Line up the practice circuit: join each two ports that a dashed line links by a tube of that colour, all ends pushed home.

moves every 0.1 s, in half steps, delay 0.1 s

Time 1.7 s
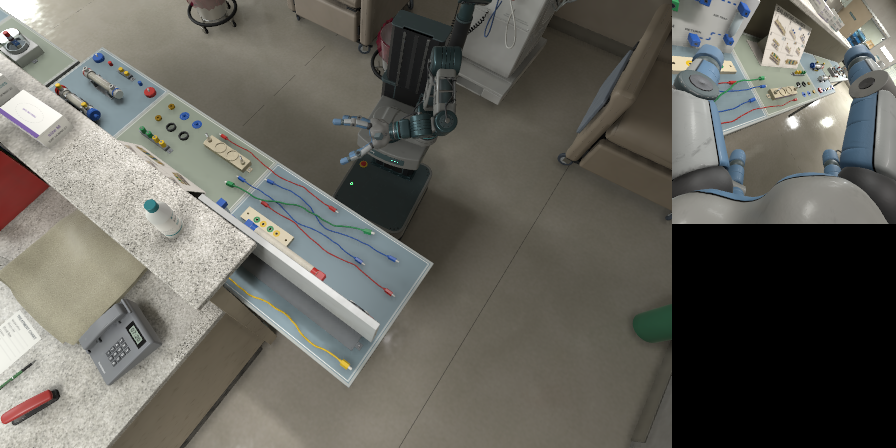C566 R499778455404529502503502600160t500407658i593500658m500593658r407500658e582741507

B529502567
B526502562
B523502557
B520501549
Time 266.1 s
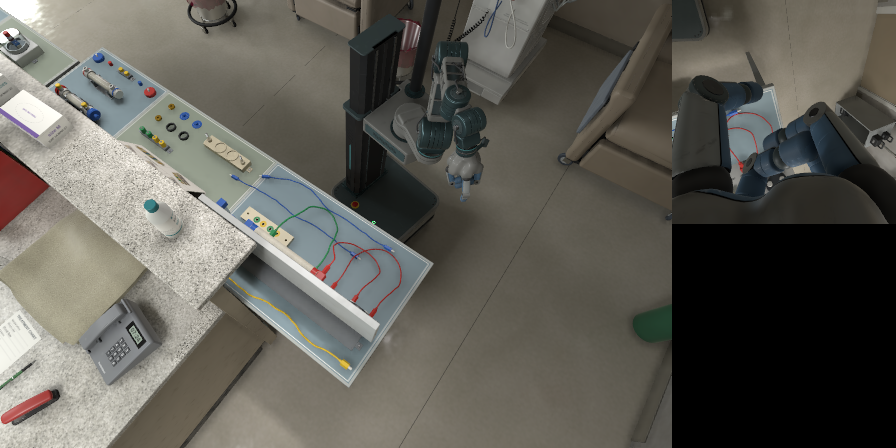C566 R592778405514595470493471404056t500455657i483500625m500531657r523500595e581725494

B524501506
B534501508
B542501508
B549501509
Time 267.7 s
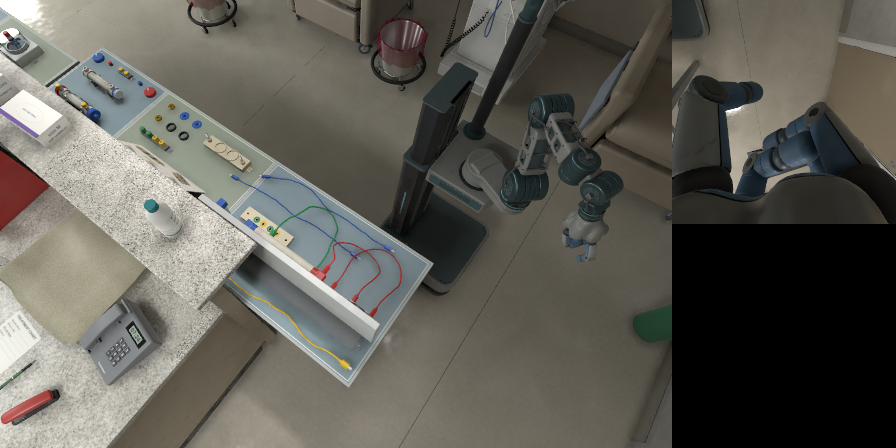C566 R673778351518595473508471405056t500455657i483500625m500531657r523500595e648725438

B524500504
B514500503
hold
B503500499
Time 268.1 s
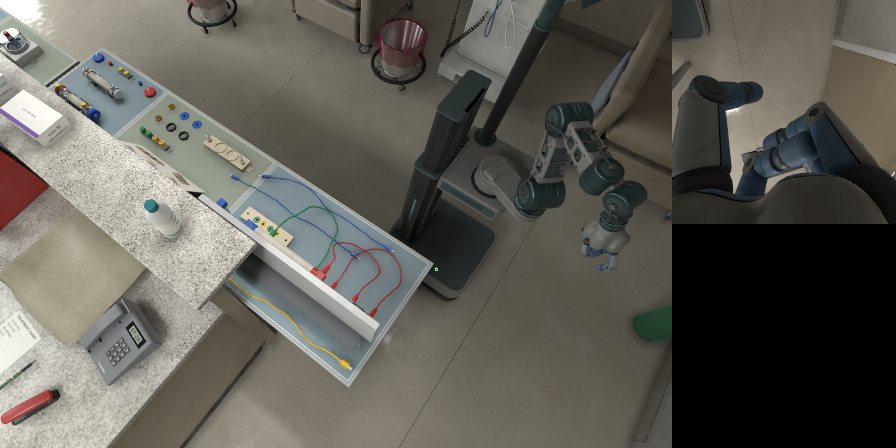C566 R683779345518595473510471405056t500455657i483500625m500531657r523500595e657725431

B506500494
B510500486
B514500479
B518500473
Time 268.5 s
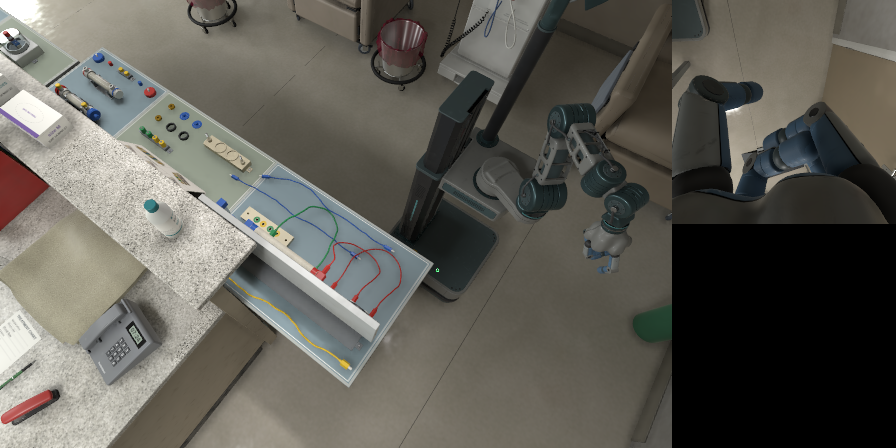C566 R683778343518595473508471405056t500455657i483500625m500531657r523500595e659725429

R500500497 B521499468
B525499462
B528499458
B532499454
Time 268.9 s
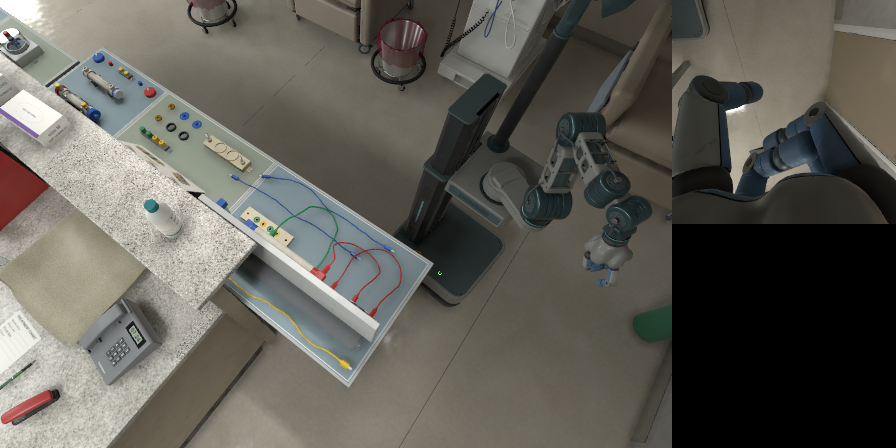C566 R679778332516595471499471404056t500455657i483500625m500531657r523500595e663725420

B535498448
B539498443
R499500499 B541497439
B544497436
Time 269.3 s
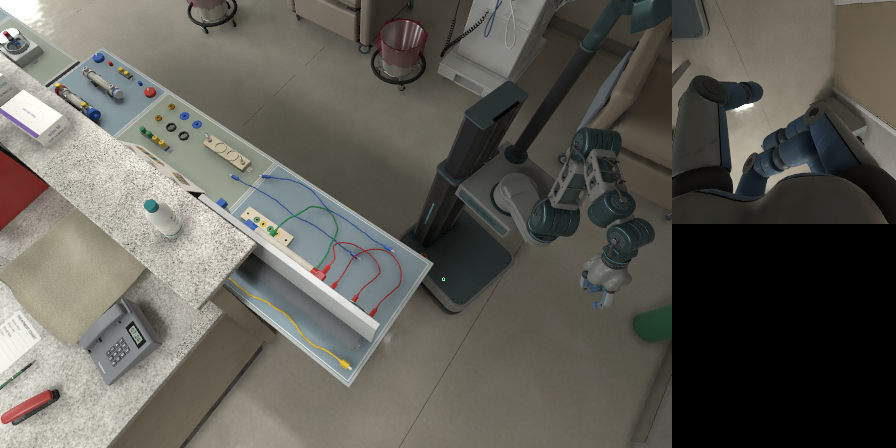C566 R672778315511595469485471405056t500455657i483500625m500531657r523500595e670725405

B547497433
B549496431
B551496427
B553496425
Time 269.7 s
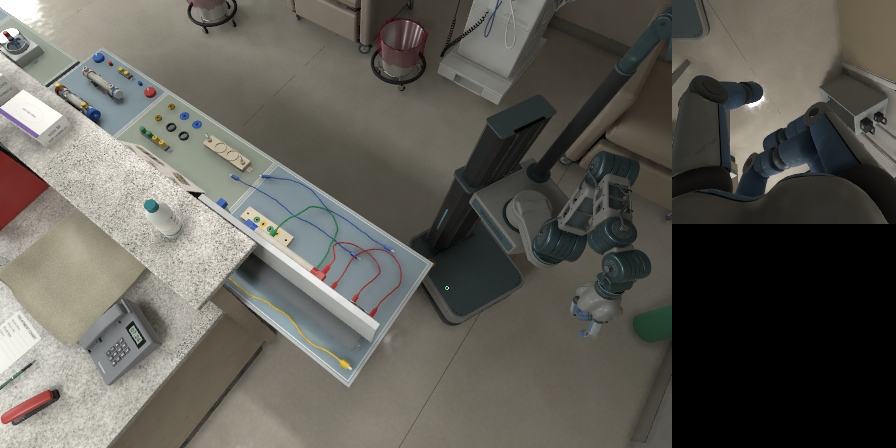C566 R659778295505595468466471410056t500455657i483500625m500531657r523500595e674725383

B555496424
B557495420
B558495419
R497502500 B559495419
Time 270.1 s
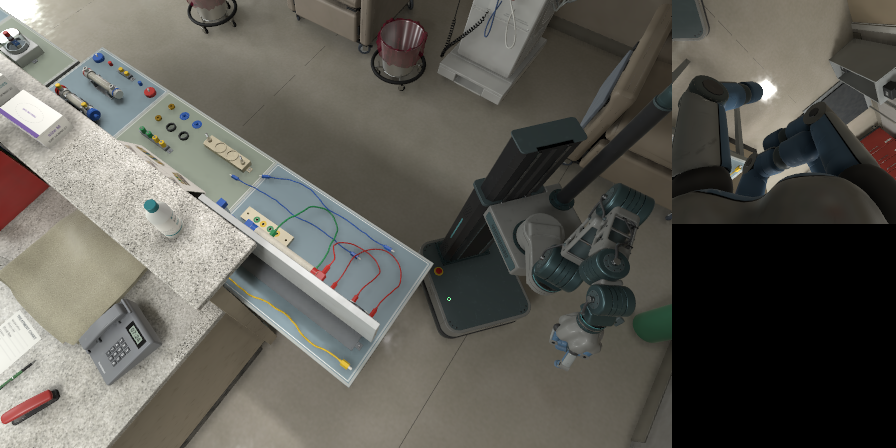C566 R638778275497595468446471421056t500455657i483500625m500531657r523500595e674725357

B559495418
B560495416
B560494416
B560494417
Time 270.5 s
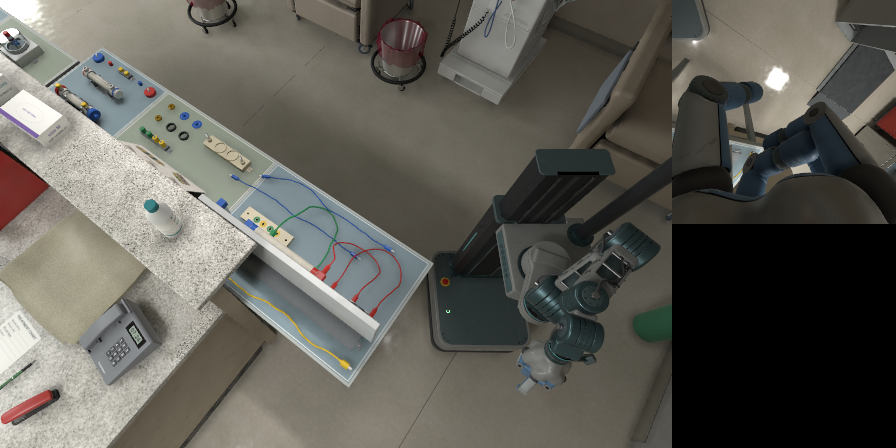C566 R611778260489595469428471437056t500455657i483500625m500531657r523500595e667725330

B560494418
B560495420
B559495419
B558495419
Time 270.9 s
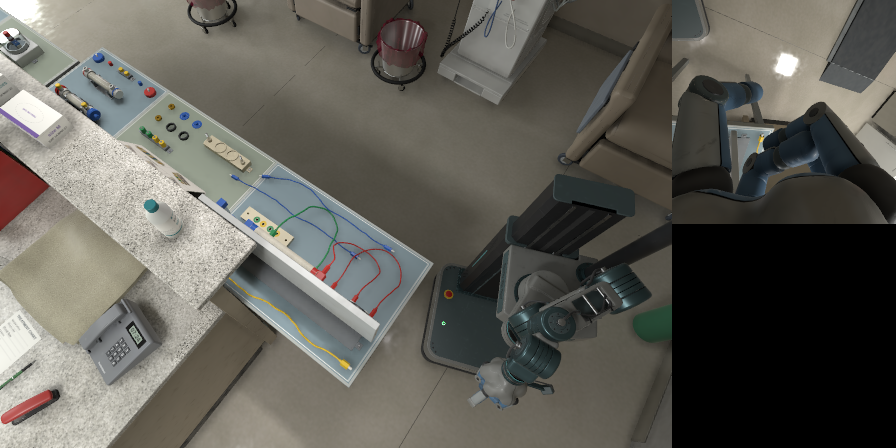C566 R581778251481595473414471458056t500455657i483500625m500531657r523500595e653725304

B556495420
B555495424
B553495426
B552495429
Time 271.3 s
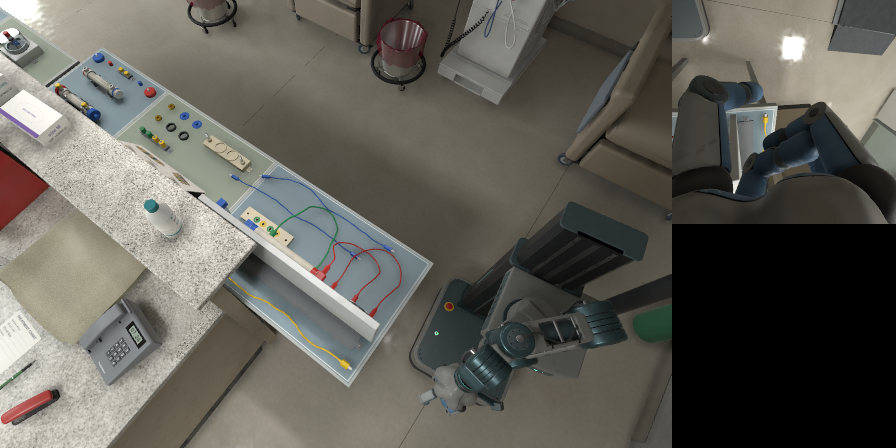C566 R551778251475595479406471481056t500455657i483500625m500531657r523500595e634725285

B550496433
B547496438
B544496441
R501498501 B542497445
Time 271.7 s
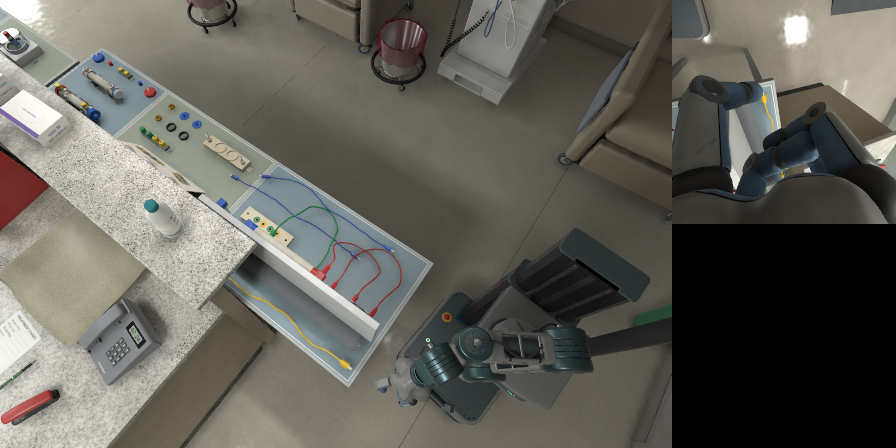C566 R525779257471595485404471502056t500455657i483500625m500531657r523500595e613725272

B539497452
B536498456
B533498460
R500500500 B529498464
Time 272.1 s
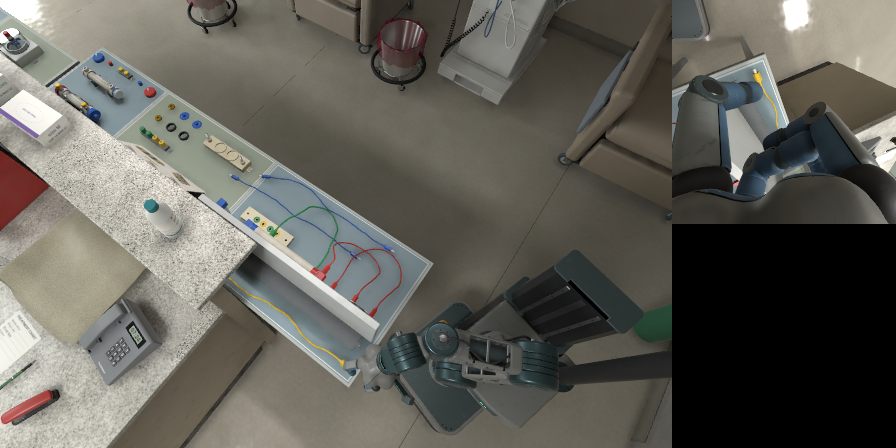C566 R506778266469595490406471519056t500455657i483500625m500531657r523500595e595725265

B526499469
B523499475
R501500499 B519499480
B515499483
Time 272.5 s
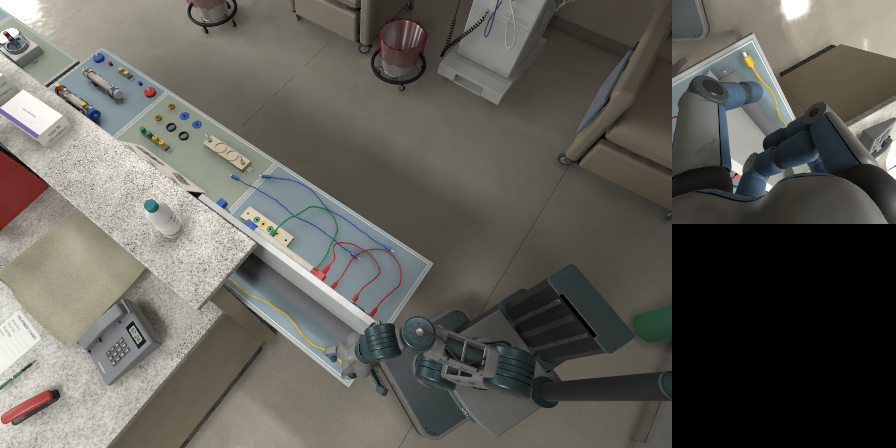C566 R493778273468595494409471530056t500455657i483500625m500531657r523500595e582725262

R501498499 B511499487
B508499491
B504499495
hold
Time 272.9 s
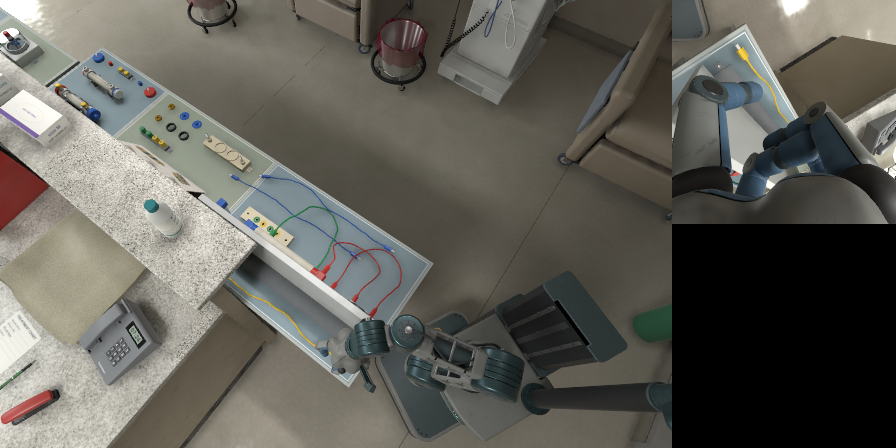C566 R488778276468595495410471534056t500455657i483500625m500531657r523500595e577725261

hold
hold
hold
hold
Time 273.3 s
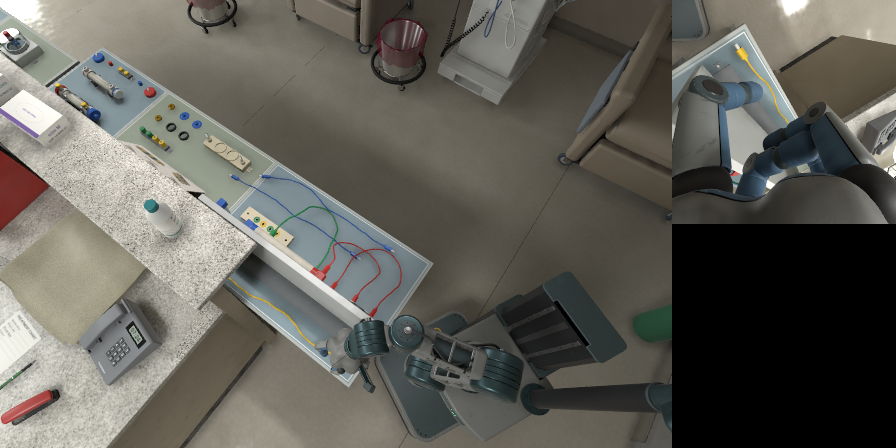C566 R488778276468595495410471534056t500455657i483500625m500531657r523500595e577725261

hold
hold
hold
R497510500499494496500 B500500500
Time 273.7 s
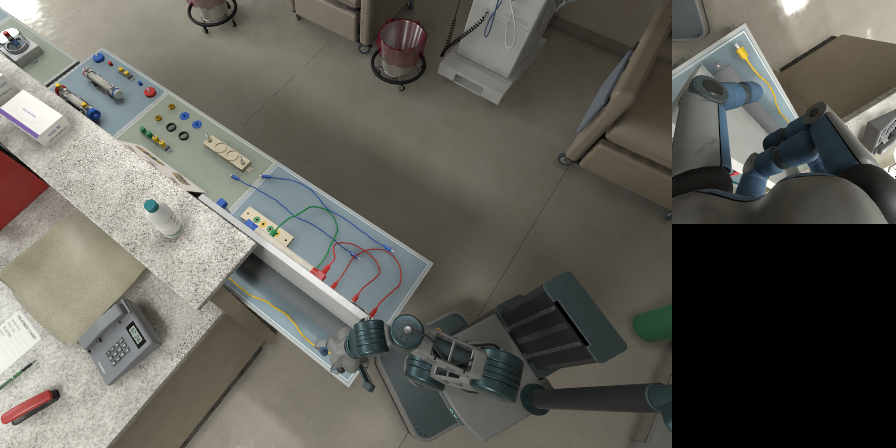C566 R488778276468595495411471534056t500455657i483500625m500531657r523500595e577725261

R496522501496488493500
R491536503495484489500
R491544503495478486500
R490552501493474481500
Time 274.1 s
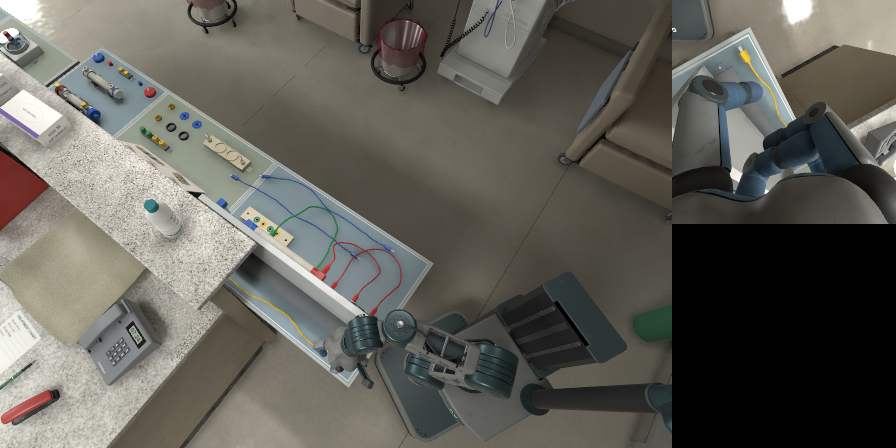C566 R487782276473596491407476528056t500455657i483500625m500531657r523500595e573723264

R487556501492472480500
R486558502492470480500
R487558501491470481500
R487558501491472481500
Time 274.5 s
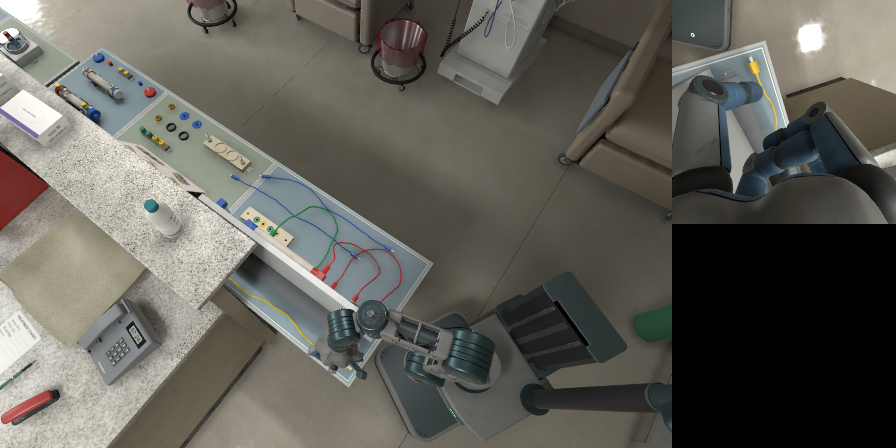C566 R485794276489598483401491510056t500455657i483500625m500531657r523500595e559720271

R487560501493472481500
R487560501493472481500
R487558501492470480500
R487558501492470480500
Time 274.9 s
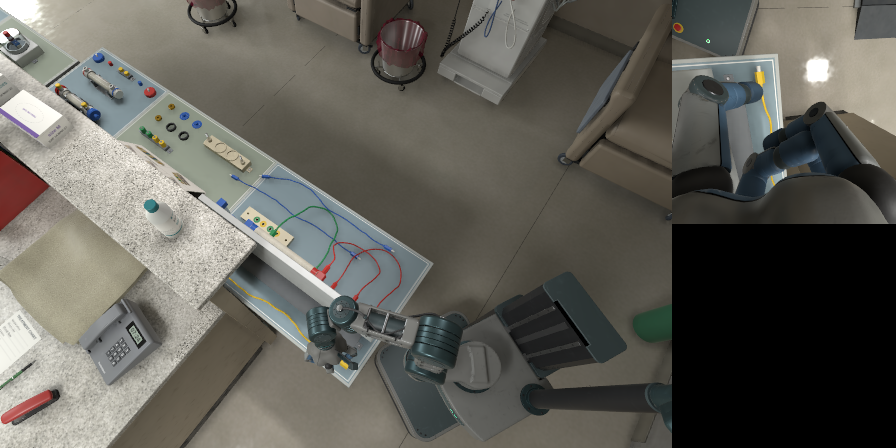C566 R483806276508597477401505489056t500455657i483500625m500531657r523500595e543720278

R487558501493472481500
R487558498493472481500
R487558498492472483500
R486560500491470481500
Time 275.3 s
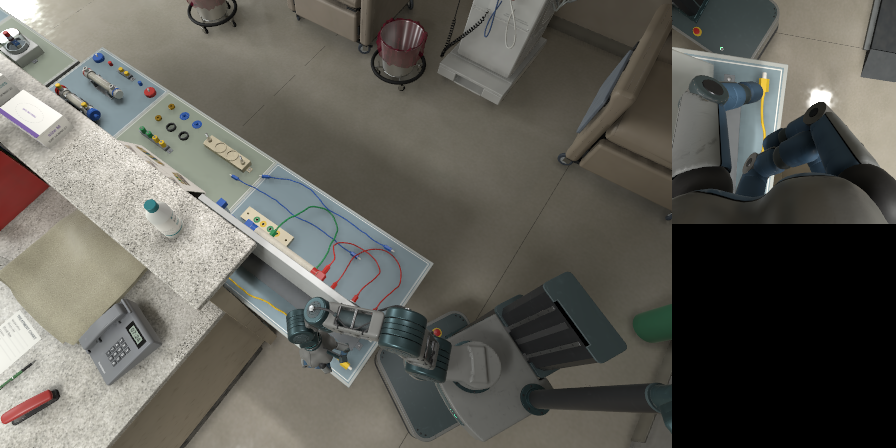C566 R481818276527593475407518468056t500455657i483500625m500531657r523500595e525726284

R487560501492470480500
R487562501493472481500
R487562498493472481500
R487564498493472481500
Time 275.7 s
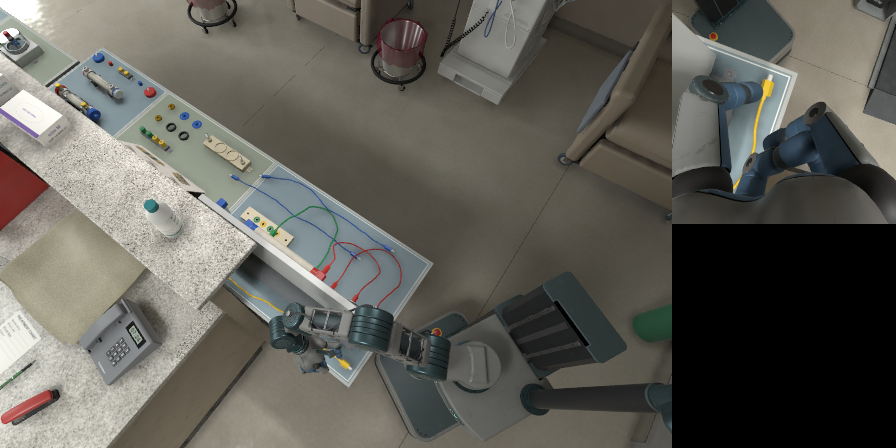C566 R479831277545586477420528447056t500455657i483500625m500531657r523500595e509737287

R487566498493470481500
R489566497493474484500
R492560497495480489500
R494548500496488493500
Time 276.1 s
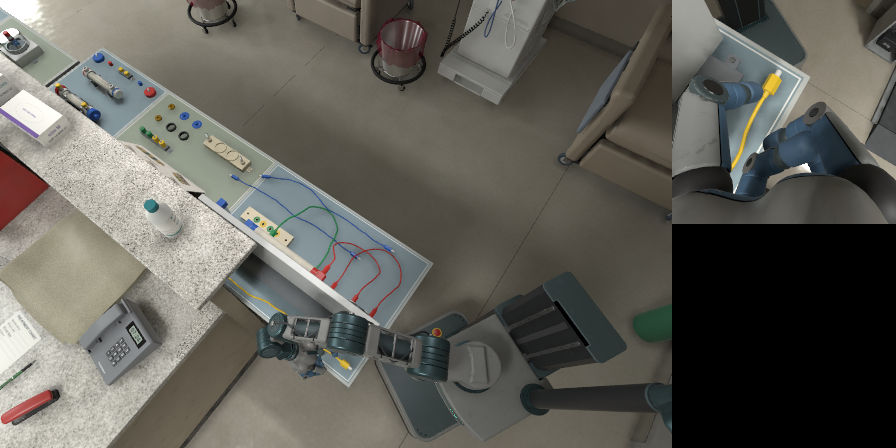C566 R477844276561578484437535431056t500455657i483500625m500531657r523500595e495755287

R497534500
R497518500
hold
hold
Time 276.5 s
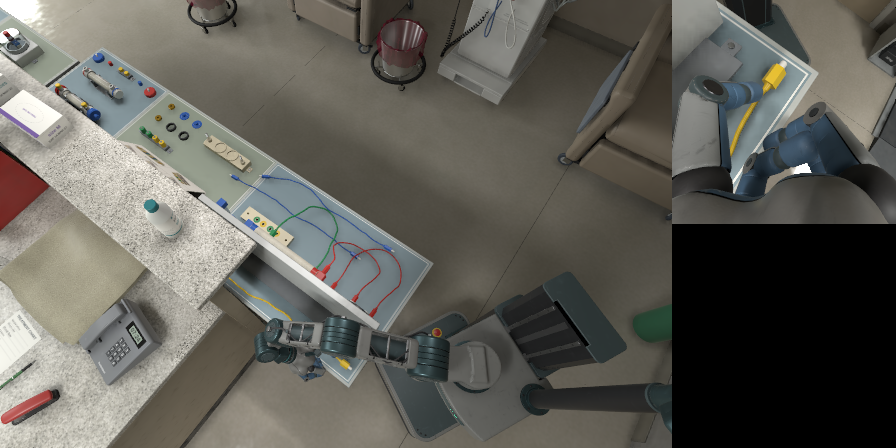C566 R477852276564575486442536427056t500455657i483500625m500531657r523500595e492763286

hold
hold
Rm500491501
Rm500483495
Rm500482494
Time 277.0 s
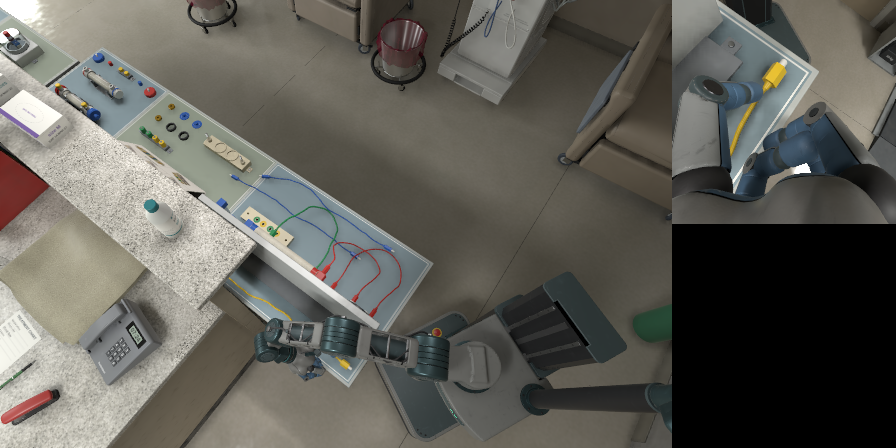C566 R476852277564576486441535427053t500455657i483500625m500527658r523500595e492762286

Rm500481491
Rm500484492
Rm500485493
Rm500487493
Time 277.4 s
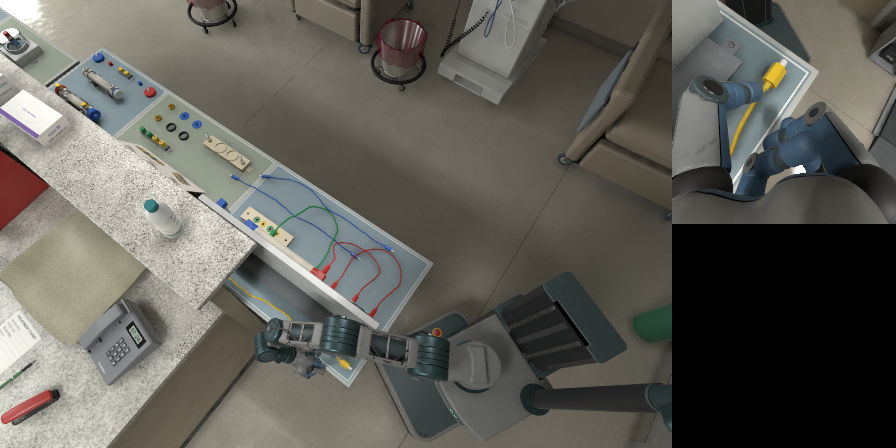C566 R476852277564576486441535427031t500455657i483500625m500506649r523500595e492762286

Rm500488493
hold
hold
R513504496501498499500
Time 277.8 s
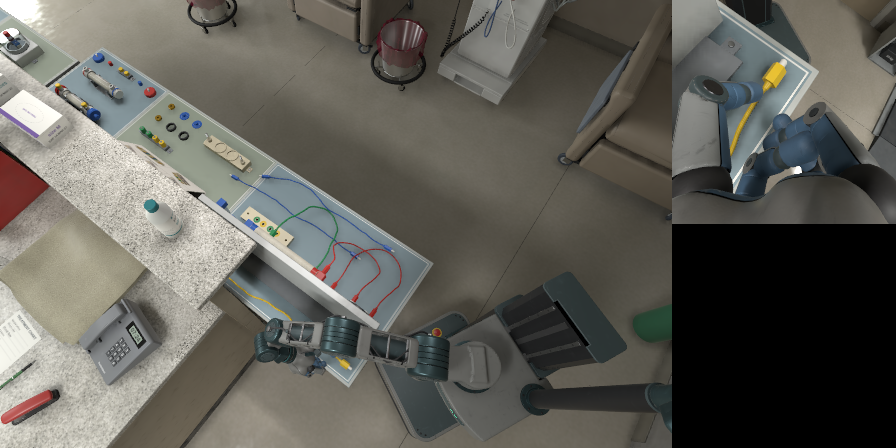C566 R476852277564576486441535427022t500455657i483500625m500496644r523500595e492762286

R527510494501496499500
R536514494500496500500
R537514493500496500500
R538516491500496500500
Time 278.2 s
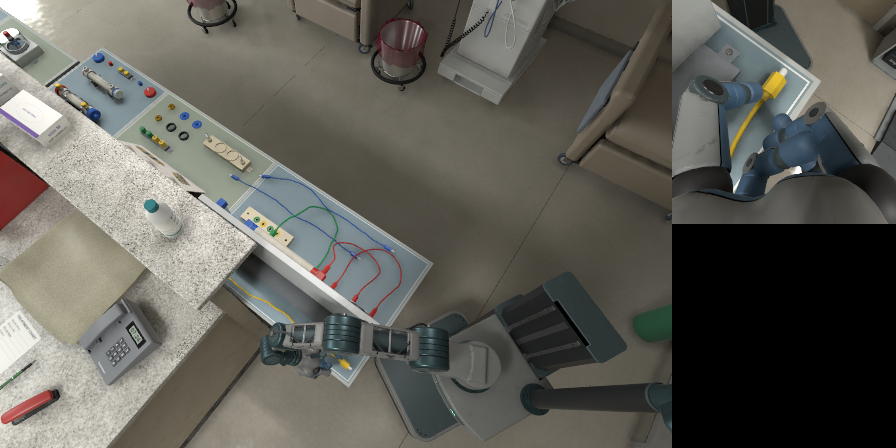C566 R482854275564575487443536426022t500455657i483500625m500496644r523500595e493760287

R536520491500496500500
R526524495
R516526496500498500500
R507524499
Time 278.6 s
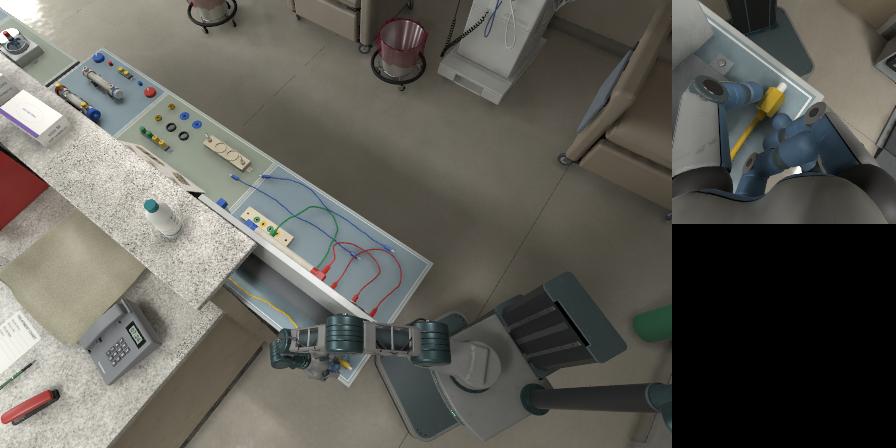C566 R488859274565575489445536425022t500455657i483500625m500496644r523500595e495758287

R503516500
R500508500
hold
hold
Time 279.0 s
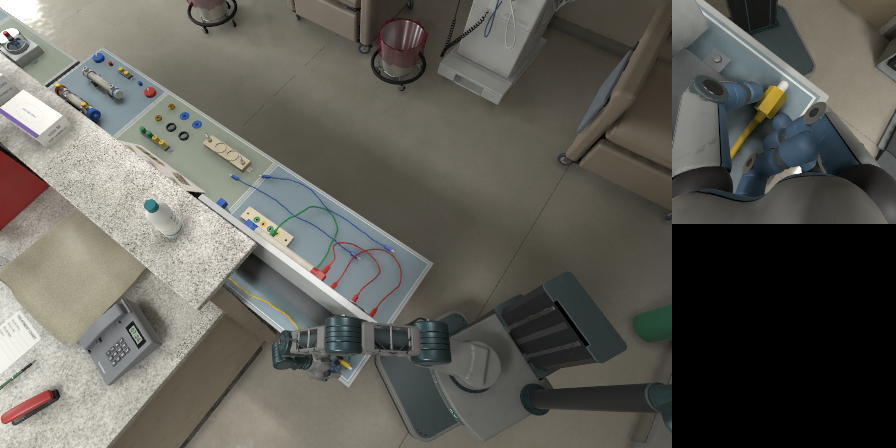C566 R489862274565575489445536424022t500455657i483500625m500496644r523500595e494760287

R500500500
hold
Rt500518502
Rt500511505
Rt500512504
Rt500512503m500492494
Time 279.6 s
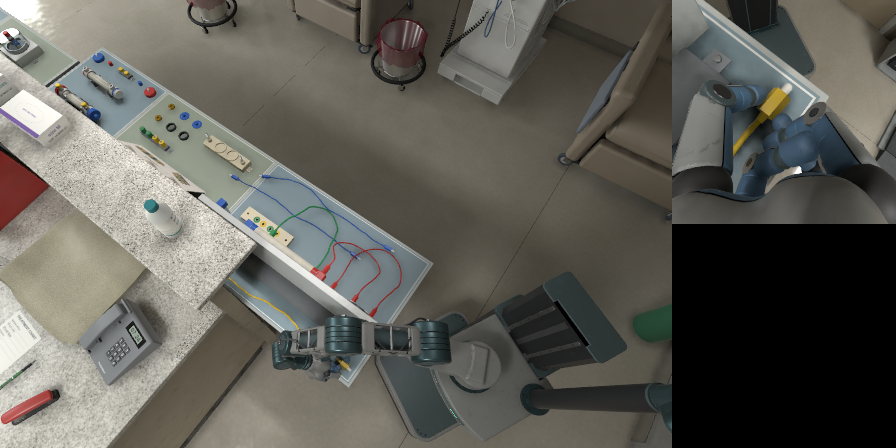C566 R489861274565575489445536424015t500462661i483500625m500496644r523500595e494759287

Rt500512503m500488492
Rt500515501m500487491
Rt500519498m500487490
Rm500485487
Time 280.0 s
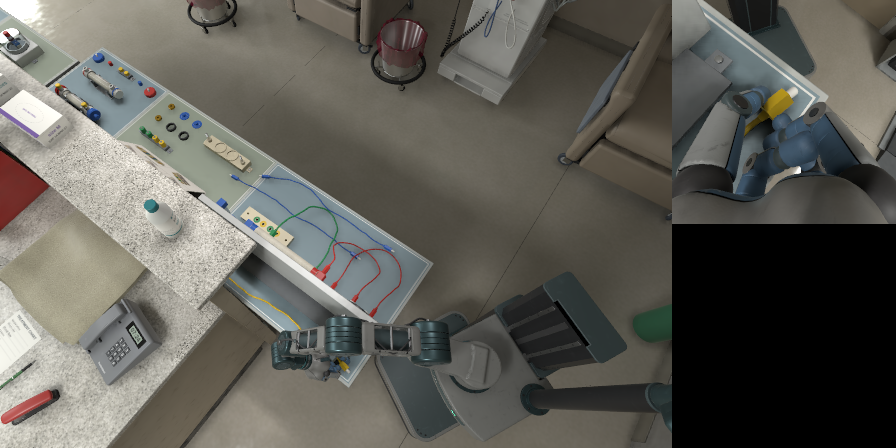C566 R489861274565575490446537425011t500465667i483500625m500495645r523500595e494759286

Rm500485486
hold
Rt500518495
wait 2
R501492499500500500500
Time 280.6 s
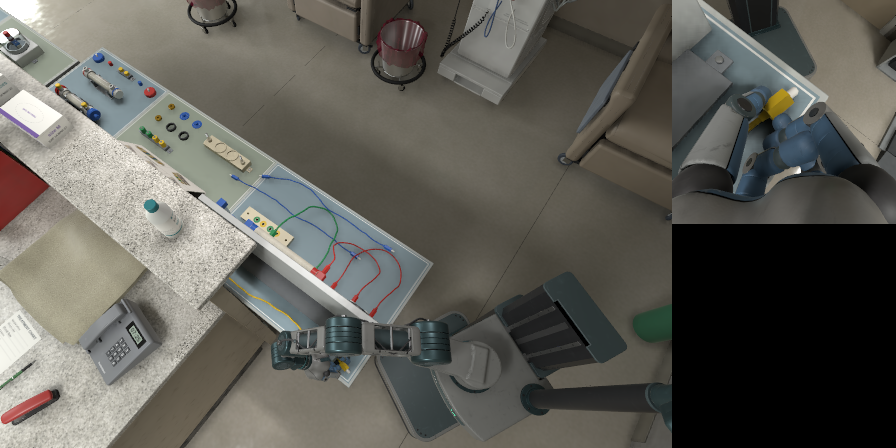C566 R489861274565575490446537425010t500466667i483500625m500496645r523500595e494759286

R500476500
R500454500501500501500
R500436500503502503500
R499416499510508507500
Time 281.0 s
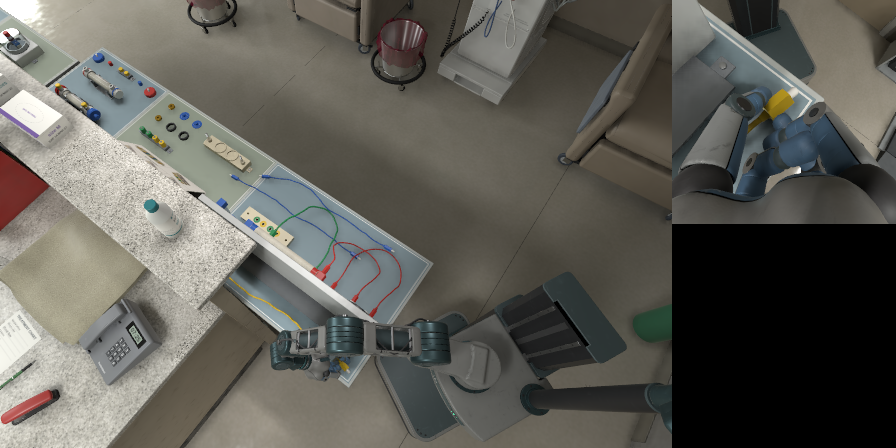C566 R489856274565575490446538425010t500467667i483500625m500496645r523500595e495756286

R497404497515514513500
R496396496521518519500e567418495
R496396496522520520500
R496398498522522520500
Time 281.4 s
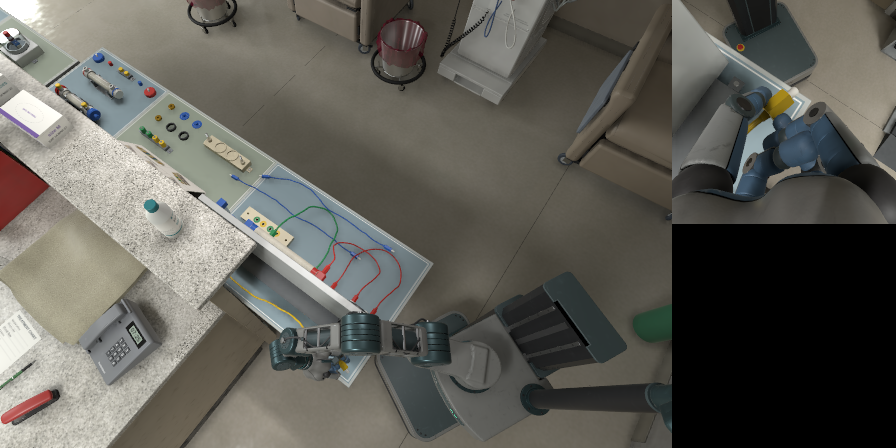C566 R488837273557582493436539434010t500467667i483500625m500496645r523500595e506740285

R496402496519524520500
R496404493516524523500
R497408497513524526500
R499412499511524526500
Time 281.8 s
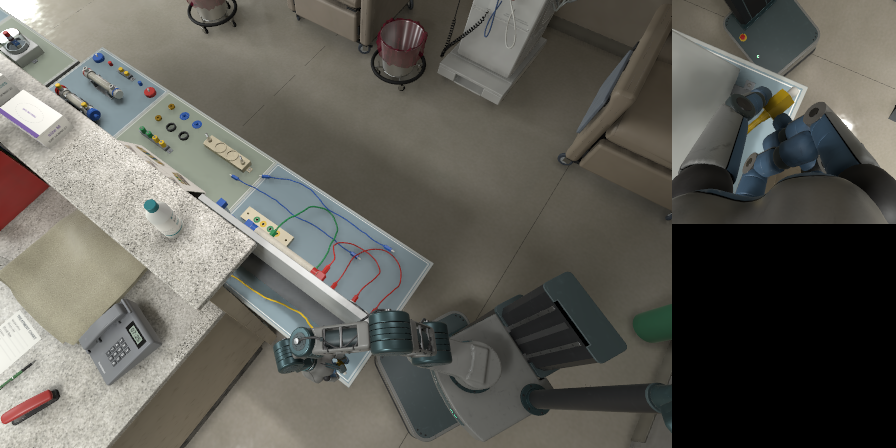C566 R486817273542591497420535451010t500467667i483500625m500496645r523500595e523727283

R497416497509524524500
R497418497508524526500
R497418497506524527500
R499420499505524528500
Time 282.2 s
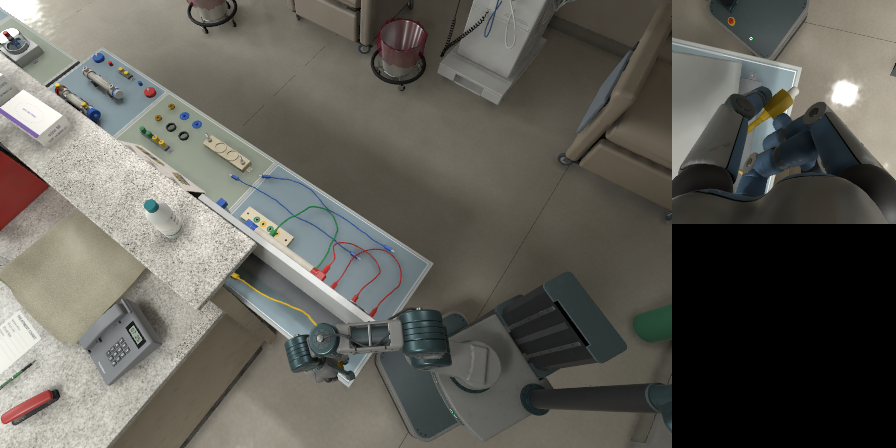C566 R485799272523597498407521469010t500467667i483500625m500496645r523500595e540721282

R499420499502526528500
R499422499499526528500
R499422499498524527500
R499424499495524527500
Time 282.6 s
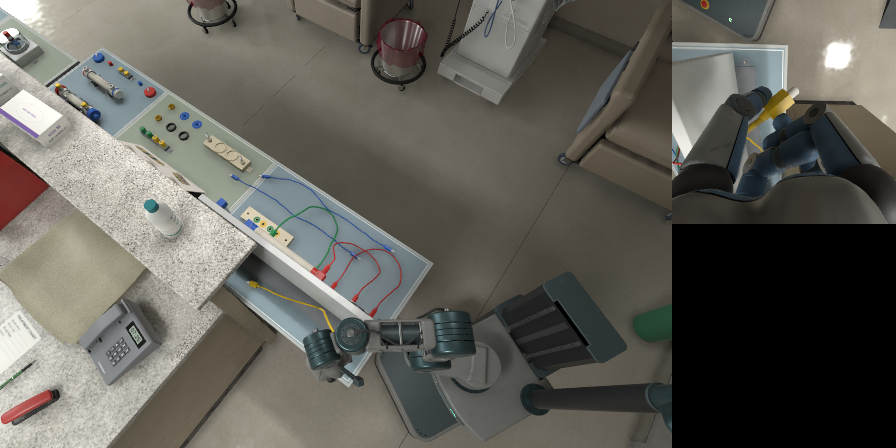C566 R484782272501600497401501486010t500467667i483500625m500496645r523500595e555719281

R500426500492526527500
R501428501489526527500
R500430500489524527500
R500430497488522525500
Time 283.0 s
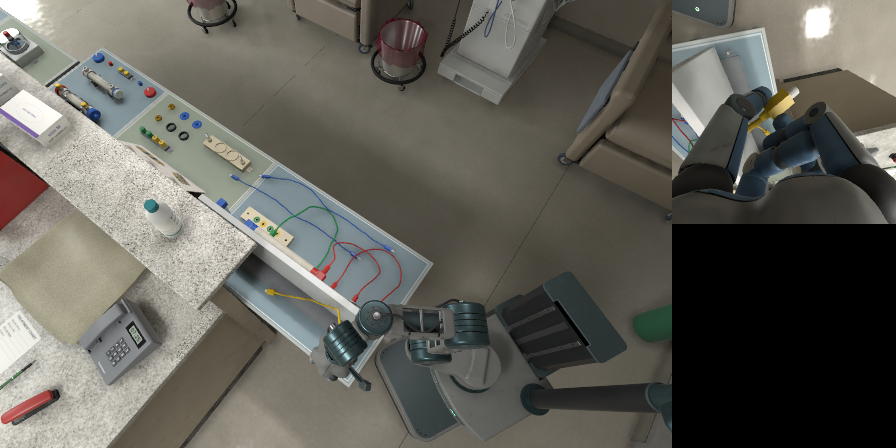C566 R484766272480598494402481505010t500467667i483500625m500496645r523500595e562720287

R500428497487522526500
R501428501484524526500
R500428500484524526500
R500428497482522525500
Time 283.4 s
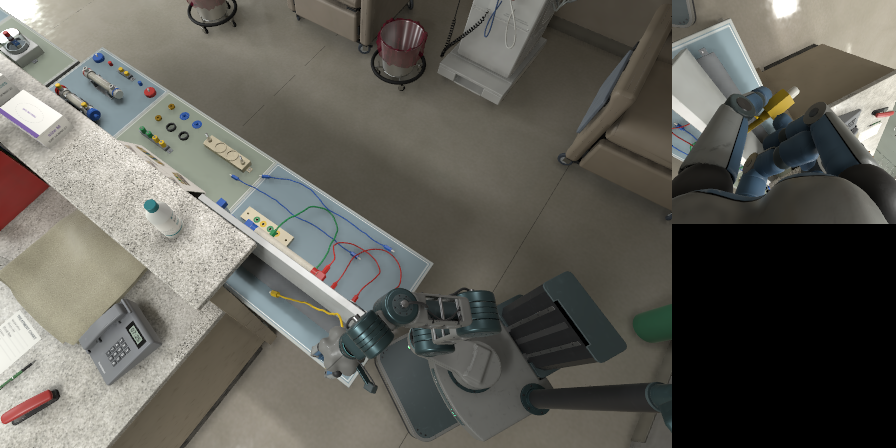C566 R483751272461591490410464524010t500467667i483500625m500496645r523500595e570720293

R499426499479520525500
R500426500479520525500
R500426500479520525500
R499424499478518526500
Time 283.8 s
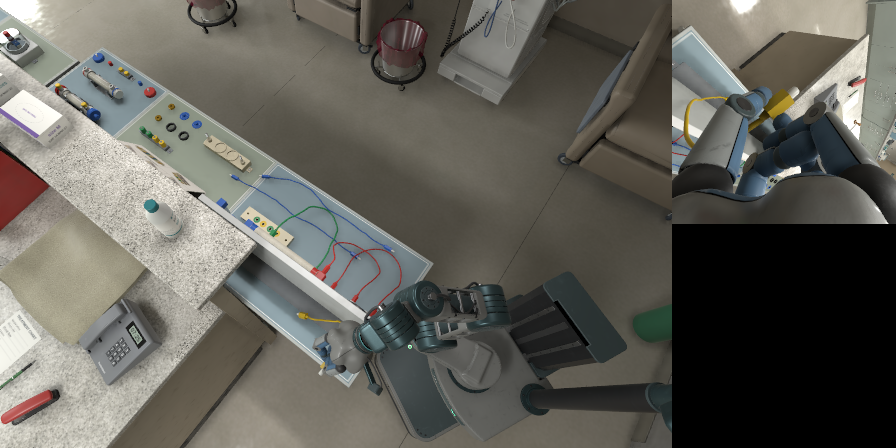C566 R483735271444581485422454543010t500467667i483500625m500496645r523500595e576721296

R500424500477518525500
R500422503475518523500
R499424499475516523500
R499422499474514525500
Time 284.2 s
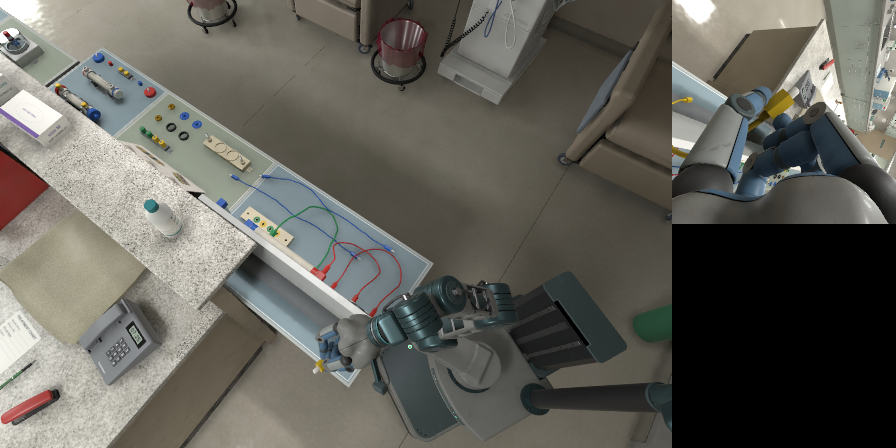C566 R482719271428567482438450561010t500467667i483500625m500496645r523500595e580723297

R500422500472512523500
R500420500472512523500
R499420499472512523500
R499418499471510525500
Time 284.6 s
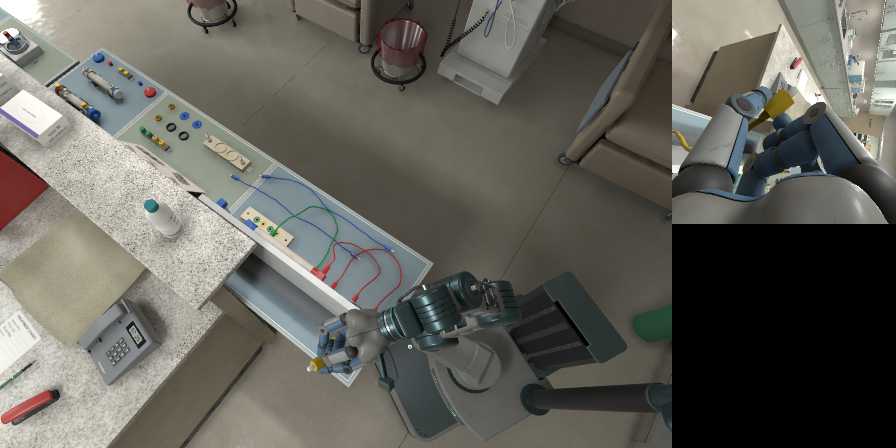C566 R482702271417550477452455575010t500467667i483500625m500496645r523500595e581723298

R499418499471508525500
R499418501471508525500
R497420500471508522500
R499428499473506520500
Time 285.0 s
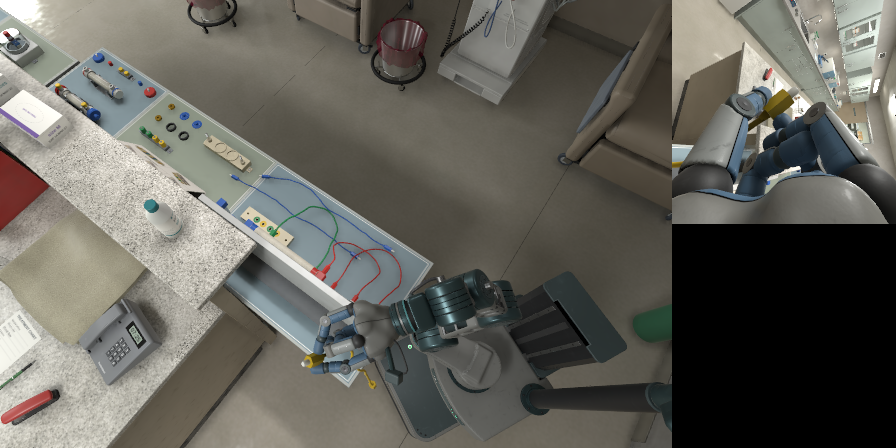C566 R481685271408531475464465587010t500467667i483500625m500496645r523500595e581723298

R499438501477506519500
R500452500484504515500
R499466499490502510500
R499482499494502505500
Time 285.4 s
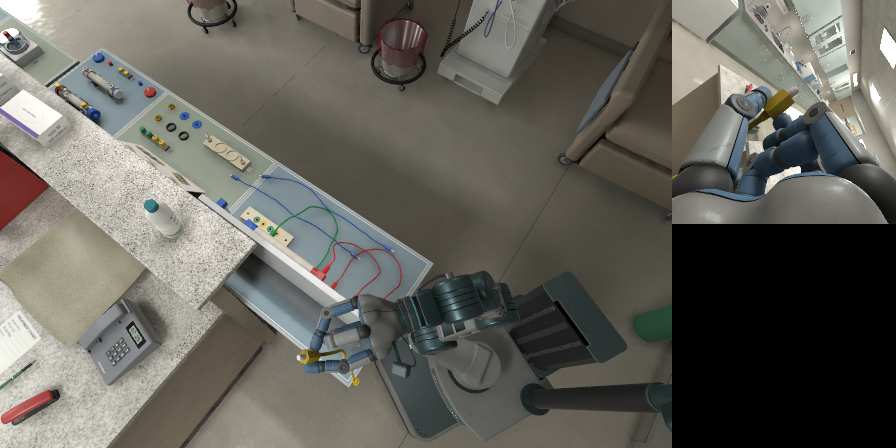C566 R481671270404515474471476593010t500467667i483500625m500496645r523500595e580723297

R500494500
hold
hold
hold
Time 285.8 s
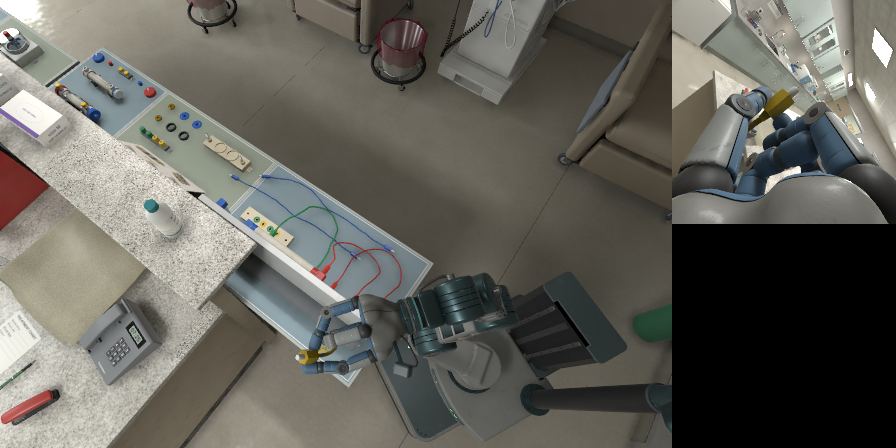C566 R481669270404512475473478594010t500467667i483500625m500496645r523500595e579723296

hold
hold
hold
hold
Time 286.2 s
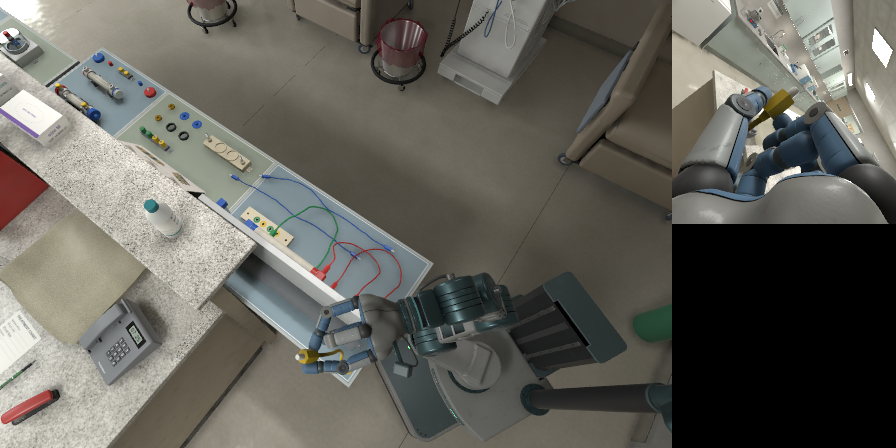C566 R481669270404512475473478594010t500467667i483500625m500496645r523500595e579723296

hold
B499500502
B496500505
B492500511
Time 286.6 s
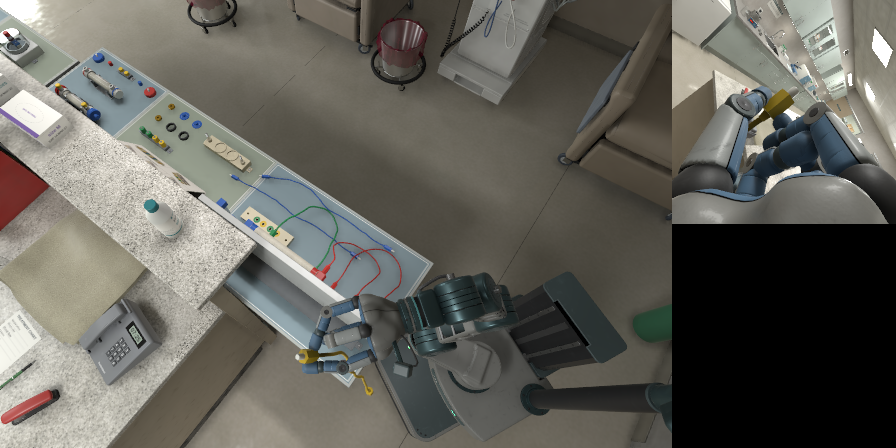C566 R481669270404512475473478594010t500467667i483500625m500496645r523500595e579723296

R501498501 B489500516
B485500521
R500500500 B482500526
B478499531
